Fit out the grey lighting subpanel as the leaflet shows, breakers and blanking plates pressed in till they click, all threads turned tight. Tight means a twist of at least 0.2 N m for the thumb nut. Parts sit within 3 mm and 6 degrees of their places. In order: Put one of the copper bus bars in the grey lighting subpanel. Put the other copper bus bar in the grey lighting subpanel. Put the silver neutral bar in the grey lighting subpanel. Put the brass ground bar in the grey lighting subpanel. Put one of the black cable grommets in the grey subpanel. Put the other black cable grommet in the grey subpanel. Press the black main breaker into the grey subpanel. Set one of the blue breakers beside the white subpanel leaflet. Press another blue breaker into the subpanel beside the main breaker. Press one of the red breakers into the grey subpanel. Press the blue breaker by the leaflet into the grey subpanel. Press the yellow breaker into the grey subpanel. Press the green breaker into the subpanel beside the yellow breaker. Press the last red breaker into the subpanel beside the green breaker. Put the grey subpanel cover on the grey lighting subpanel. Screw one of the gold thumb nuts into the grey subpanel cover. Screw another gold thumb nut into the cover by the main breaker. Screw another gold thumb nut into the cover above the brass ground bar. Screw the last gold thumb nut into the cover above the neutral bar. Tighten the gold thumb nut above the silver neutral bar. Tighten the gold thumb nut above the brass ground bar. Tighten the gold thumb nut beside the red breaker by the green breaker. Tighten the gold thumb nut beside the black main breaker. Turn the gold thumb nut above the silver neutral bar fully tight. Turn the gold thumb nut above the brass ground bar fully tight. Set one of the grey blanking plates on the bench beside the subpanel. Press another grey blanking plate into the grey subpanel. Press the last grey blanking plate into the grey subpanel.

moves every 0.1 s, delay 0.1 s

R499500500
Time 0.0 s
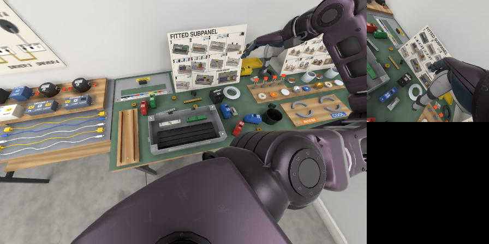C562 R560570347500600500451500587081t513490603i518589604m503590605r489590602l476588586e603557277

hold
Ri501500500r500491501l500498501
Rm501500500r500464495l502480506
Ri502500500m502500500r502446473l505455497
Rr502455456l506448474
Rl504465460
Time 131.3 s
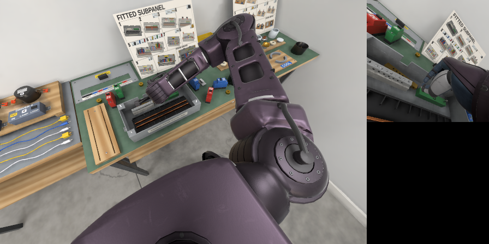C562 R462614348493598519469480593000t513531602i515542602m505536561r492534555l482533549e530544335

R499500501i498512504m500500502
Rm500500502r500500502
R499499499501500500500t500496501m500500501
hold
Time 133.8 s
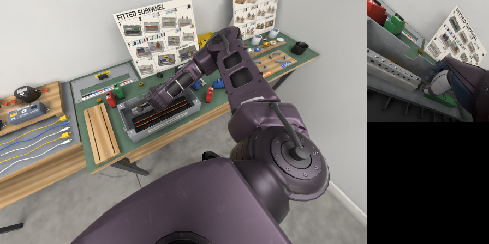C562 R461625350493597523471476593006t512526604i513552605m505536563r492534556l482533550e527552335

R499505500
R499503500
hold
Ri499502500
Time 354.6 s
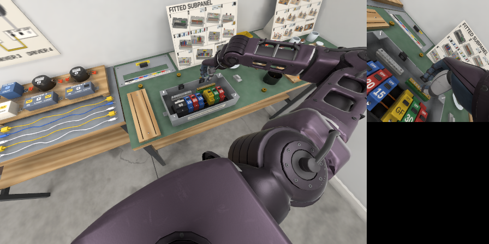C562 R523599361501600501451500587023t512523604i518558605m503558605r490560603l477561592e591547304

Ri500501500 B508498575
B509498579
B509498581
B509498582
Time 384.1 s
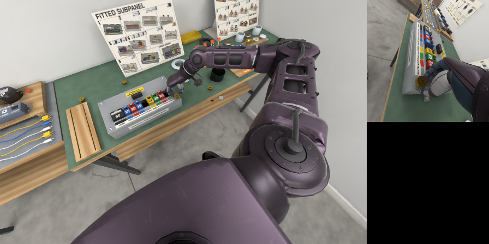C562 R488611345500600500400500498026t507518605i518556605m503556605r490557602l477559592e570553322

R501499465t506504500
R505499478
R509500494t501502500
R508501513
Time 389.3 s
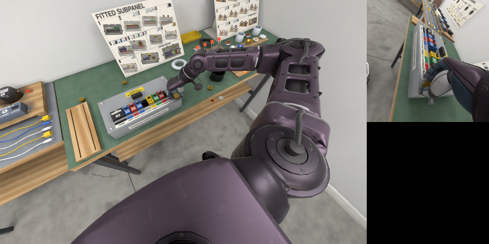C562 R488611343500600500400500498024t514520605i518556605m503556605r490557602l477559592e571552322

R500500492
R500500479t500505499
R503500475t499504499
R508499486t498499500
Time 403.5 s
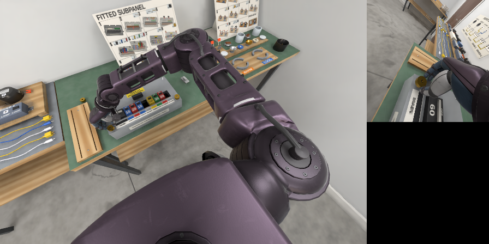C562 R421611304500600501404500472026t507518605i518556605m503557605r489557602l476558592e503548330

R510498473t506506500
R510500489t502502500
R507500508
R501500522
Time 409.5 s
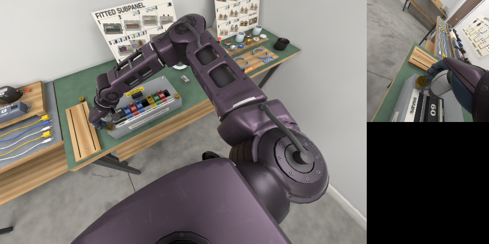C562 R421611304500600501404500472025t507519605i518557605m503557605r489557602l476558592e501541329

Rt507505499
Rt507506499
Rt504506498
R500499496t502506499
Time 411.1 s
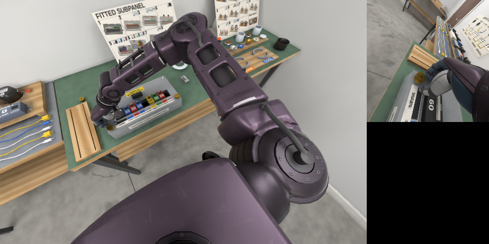C562 R420612307500600500404500472022t513522605i518557605m503556605r489557602l476558592e501541329

R505501487
hold
Rt505502500
Rt505502500
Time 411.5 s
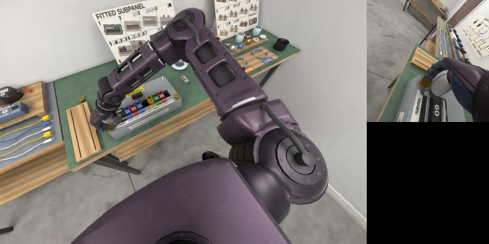C562 R421612304500600501404500472024t510520605i518557605m503557605r489557602l476558592e501540330

Rt505501500i500501501m500501500r500501500l501502500
Rt505495499i500507500m500507499r500507500l501507500
R500501498t505494499m500507500
Rt505494500
Rt503495500
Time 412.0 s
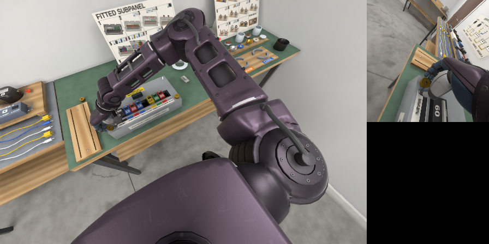C562 R421612304500600500404500472034t514516604i518562605m503562605r489563602l477565592e501540330

Rt501497500
Rt500498500
R500494499t498498500
R500485500t498499500
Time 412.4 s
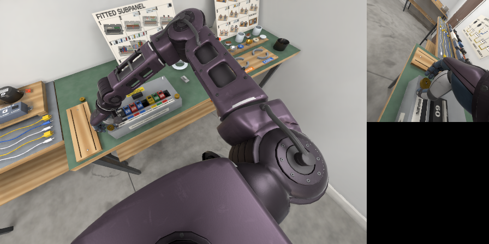C562 R422611304500600500404500472038t516513604i518564605m503563605r489564602l477565592e501540330

R503478510500502500500t497501500
R509478524500505500500
R514482538500507500500t498502500
R517487547500508500500e527496507
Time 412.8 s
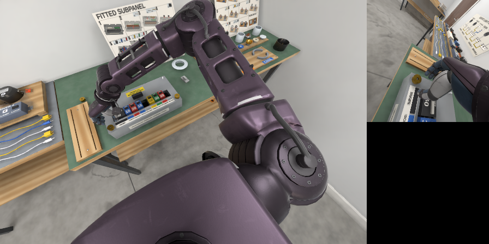C562 R425603313500600500403500477037t513514604i518564605m503564605r489564602l477565592e508536332

R516496542500508500500e523501506
R511506530500506500500
R506510515
R501506505
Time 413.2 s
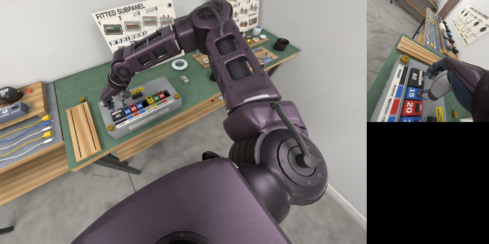C562 R430604326500600500401500485036t512515604i518564605m503564605r489564602l477565592e515539333

hold
hold
hold
B501500502
B507503511
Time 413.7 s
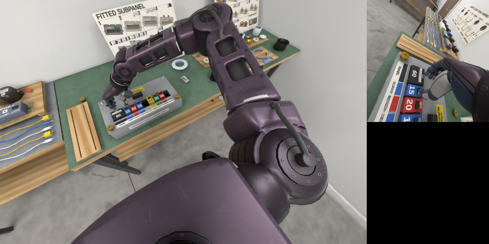C562 R430605326500600500401500485036t512515604i518564605m503564605r489564602l477565592e515539333

B518507528
B530511545
B538514558
B542516564
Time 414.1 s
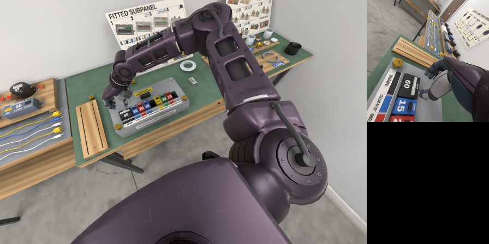C562 R429604326499600500401500485036t512515604i518564605m503564605r489564602l477565592e509539336

B542516564
B537515557
B529511544
B517506526
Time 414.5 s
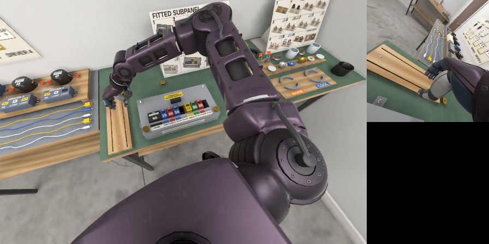C562 R430605326500600500401500485036t512515604i518564605m503564605r489564602l477565592e513539333

hold
hold
hold
hold
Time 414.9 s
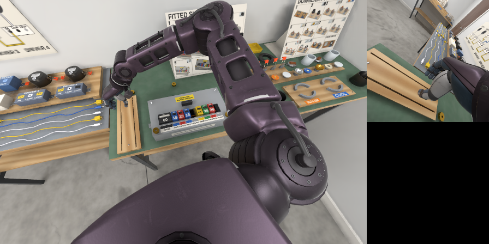C562 R430604326500600500401500485036t512515604i518564605m503564605r489564602l477565592e515539334

hold
hold
hold
hold
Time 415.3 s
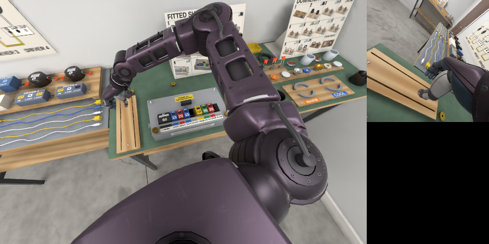C562 R430605326500600500401500485036t512515604i518564605m503564605r489564602l477565592e515539333

R510501509500502500500
R521503522500505500500
R533504534500508500500
R540505539500509500500e539504503
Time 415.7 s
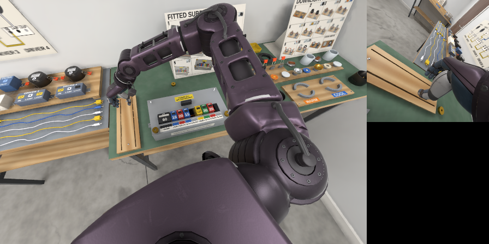C562 R435606332500600500401500490036t512515604i518564605m503564605r489564602l477565592e523540335

R543506542500510500500e540503501
R543506543501510500500
R542505543501510499500
R542505543500510499500
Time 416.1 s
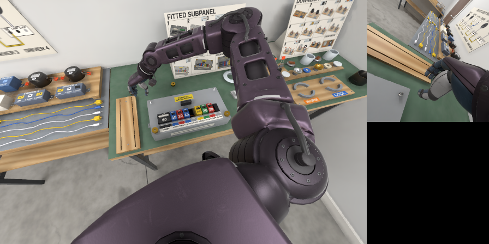C562 R452608349499600500400499503036t512515604i518564605m503564605r489564602l477565592e538543334

R543506544500510499500
R542506543500510500500e524509494
R543506543501510500500e520508495
R541506542501510500500e516508496
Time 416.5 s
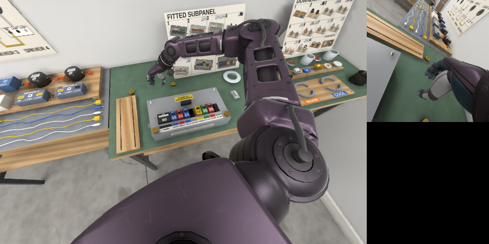C562 R470611367500600500402500517036t512515604i518564605m503564605r489564602l477565592e548547332

R534512534500508499500
R524519524500506499500
R512520512
R504516504
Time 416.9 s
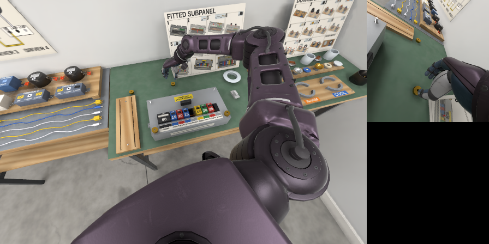C562 R482616380500600499404500527036t512515604i518564605m503564605r489564602l477565592e550552332

R500508499
R499503498
hold
hold
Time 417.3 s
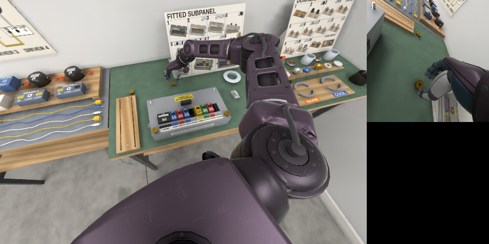C562 R483620380500600500404500528036t512515604i518564605m503564605r489564602l477565592e550553332

hold
R499509500
R498518500
R499521499
R499516499
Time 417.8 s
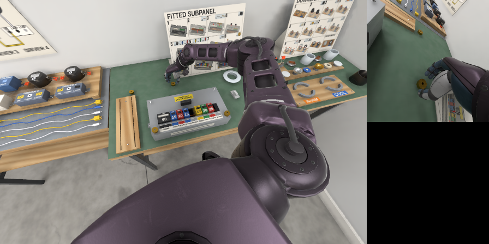C562 R483625381500600500404501527036t512515604i518564605m503564605r489564602l477565592e548557332

R499509499
hold
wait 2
Rt500511500i500489500m500488500r500488500l500490500
hold
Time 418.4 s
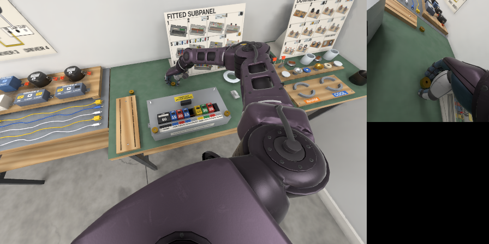C562 R482628381500600500404500527036t512515604i518563605m503563605r489564602l477565592e547558332

Rt500511501i500488500m500488500r500488500l500490500
Rt500503501i500497500l500494499
Rt501503499m500499499r500496500l500495500
Rt501508497i499497498m500499498
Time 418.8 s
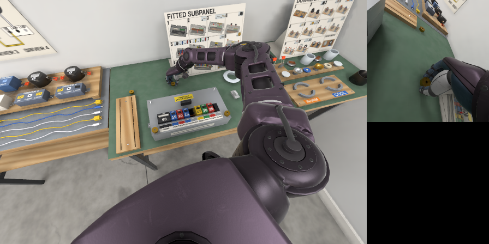C562 R482627381500600500404500527020t512521606i518554606m503553606r489551603l477553592e547558332

Rt501510496i499496498m500498498l500498500
Rt501511497i500493498m500495499r500497500l500497500
Rt500508498i500494499
Rt500506499
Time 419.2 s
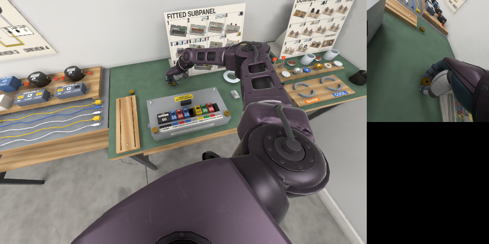C562 R483628381500600500404500527019t513523604i518555605m503554606r489548603l477550592e547558332

R500494499
R500483499t500507499m501496499
R500467497t500508498i500496499e510479499
R501454492e515470498
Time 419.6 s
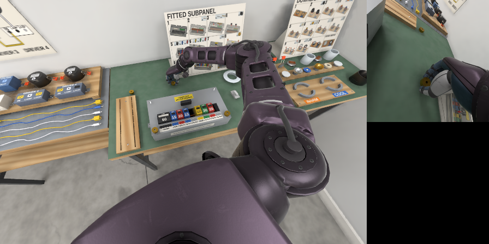C562 R483624381500600500404500528019t513522605i518554605m503553606r489547603l477549592e549555332

R512456483500502500500
R529472472500503500500t500510498
R545487468500504500500t500511498i499495499
R555493471500503500500m500496498
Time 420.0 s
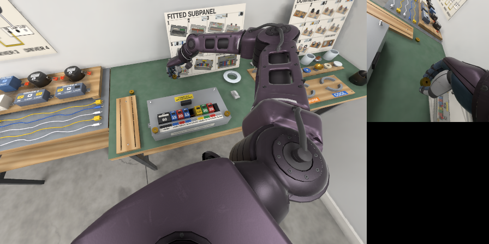C562 R490610373500600501405500530019t512522604i518554605m504553606r489547603l477549592e565546326

R560494475499503500500t501511497m500495498
R561495478499503500500i500494498
R560495479499503500500t501510497
R560495479500503500500
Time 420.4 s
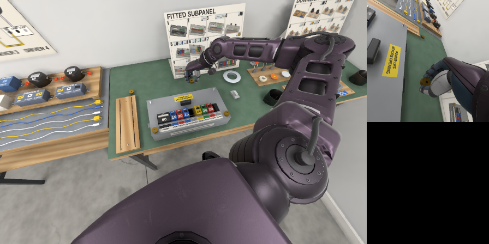C562 R514608364500600501406500535019t512523604i518554606m503554606r489547603l477549592e585547311

R554495481
R544496485499502499500
R528497490
hold
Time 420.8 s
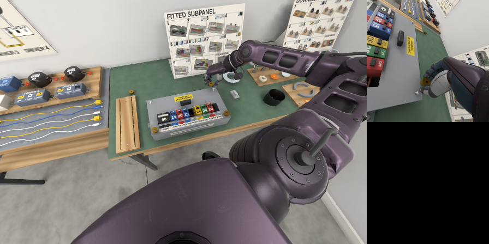C562 R533606357500600501407500538019t512523604i518554605m503553606r489547603l477549592e595549298

R502500499500500500500t500507498i499496499m500496498
hold
hold
hold
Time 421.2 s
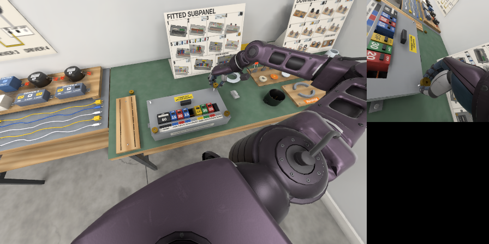C562 R535606356500600500407500538019t512522604i518554605m503553606r489547603l477549592e595549297

hold
hold
R499503500
R498507500
R498509499
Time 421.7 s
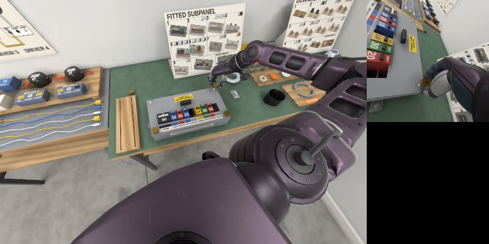C562 R535607356500600500408500538019t512522604i517554605m503553606r489547603l477549592e595549297

R499507499
R499504499
hold
hold
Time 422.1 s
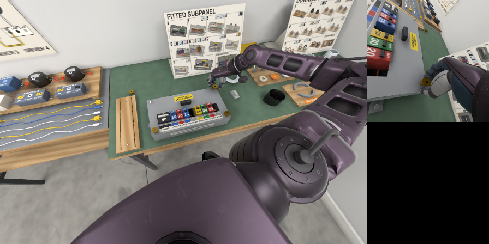C562 R535609356500600500408500538019t512522604i517554605m503553605r489547603l477549592e595549298

hold
R499501499t501510498i500495499
R499503499t501512497i500494498m501495498
R499504499
